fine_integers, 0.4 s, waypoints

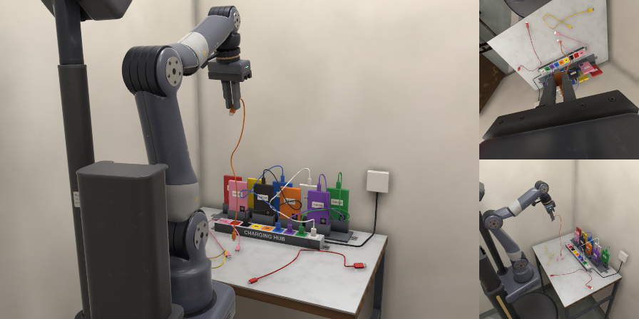R 358 -43 469, 23 -2 -97, 32 95 5, 15. Base. Camera -804 -391 590, 94 27 -22, 27 -96 -1
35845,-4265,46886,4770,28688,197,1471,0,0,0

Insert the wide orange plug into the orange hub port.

35880,-4217,50183,4500,28274,63,774,-7,-10,-1
